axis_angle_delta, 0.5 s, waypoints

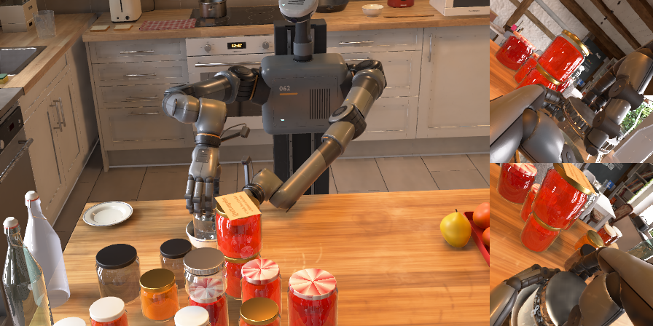R 741 -287 130, -1 -1 -100, 97 -25 -1, 86, tips 15 -2 124, 28 99 125, 6 102 125, -17 95 121. L 742 -287 91, 38 -91 -13, -92 -37 -11, 80, tips 17 2 124, 28 -95 125, 6 -95 125, -17 -92 121. Camera 2185 -159 910, -91 -2 -42, 0 100 -4

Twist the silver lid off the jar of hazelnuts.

right position: 0.1 -0.2 0.3; rotation: -0.01 -0.01 -1.00 31.5; gripper: 9.6; thumb: 0.2 -0.7 -0.2; index: 0.0 0.3 -0.1; middle: 0.0 0.1 0.0; ring: -0.1 0.8 0.0
left position: 0.0 0.1 -0.1; rotation: -0.09 -0.27 -0.96 0.1; gripper: 6.5; thumb: 0.1 -4.0 -0.3; index: -0.1 2.4 0.0; middle: -0.1 1.1 0.0; ring: 0.0 0.7 0.0
